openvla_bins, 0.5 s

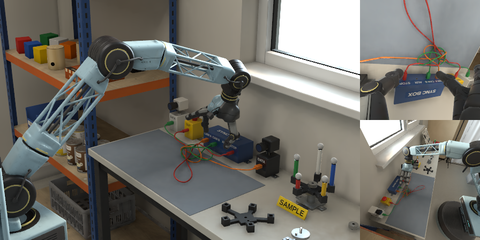R 137 58 2110, -20 77 61, -69 -55 46, 81, tips 0 -53 176, 30 125 157, 0 51 178, -30 124 157. Camera 1688, 0 -93 -37

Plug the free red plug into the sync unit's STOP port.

91 99 112 160 160 80 135 128 128 128 128 128 128 128 128 128 128 128 128
